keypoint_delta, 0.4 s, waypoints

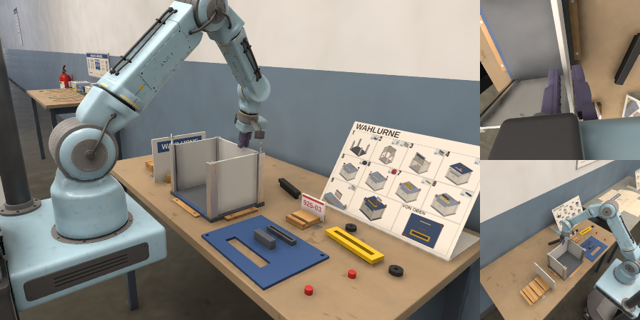R 9 302 1114, -18 96 23, 78 0 63, 14. Camera 1297, 0 31 95, 100 -1 0

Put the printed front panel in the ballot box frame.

R462474542500504457493504489
